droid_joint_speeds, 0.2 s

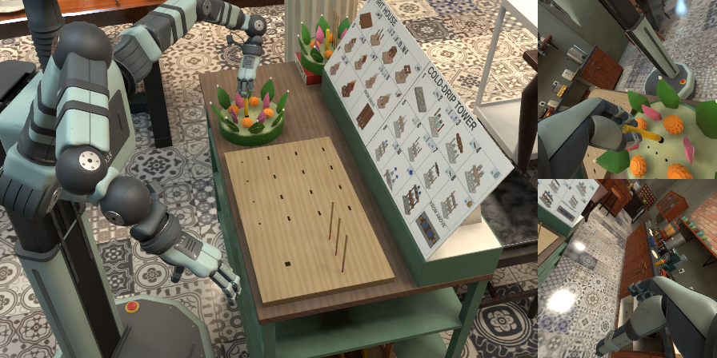R joints 155 -18 -61 118 -61 -15 -7, 443 -330 438, 0 0 -100, 100 0 0, 81, tips 13 -10 103, 18 89 104, 3 90 105, -11 90 102. L joints 117 75 -23 49 -45 -81 -123, 239 608 132, 0 0 -100, 0 100 0, 7, tips 13 -29 105, 20 -49 106, 5 -49 105, -8 -34 53. Torso joints 791. Base. Camera 695 -876 1214, -19 71 -68, 97 24 -2

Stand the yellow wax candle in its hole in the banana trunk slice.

[0.00, 0.00, 0.00, 0.00, 0.00, 0.00, 0.00, 0.00, 0.000, 0.000, 0.000, 0.000, 0.000, 0.000, 0.000, 0.000, 0.000, 0.000, 0.000, 0.000, -0.07, 0.01, 0.09, -0.03, 0.08, -0.02, -0.06, 1.00, 0.000, 0.000, 0.000, 0.000, 0.000, 0.000, 0.000, 0.000, 0.000, 0.000, 0.000, 0.000, 0.000, 0.000, 0.000, 0.00]
